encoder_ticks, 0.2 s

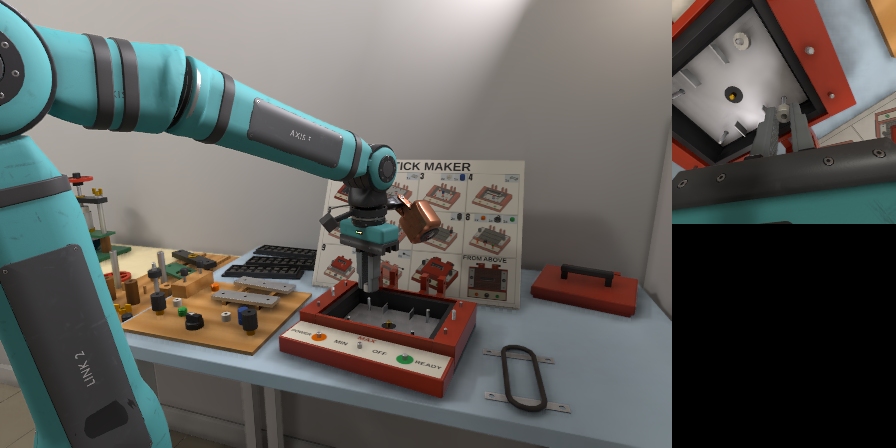R joints 37 -14 123 0 71 3, 409 -257 62, 0 0 -100, 64 77 0, 15. Camera -349 -310 368, 96 14 -24, 14 -99 -2
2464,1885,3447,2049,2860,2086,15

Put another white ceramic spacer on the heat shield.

2465,1891,3454,2049,2848,2090,0
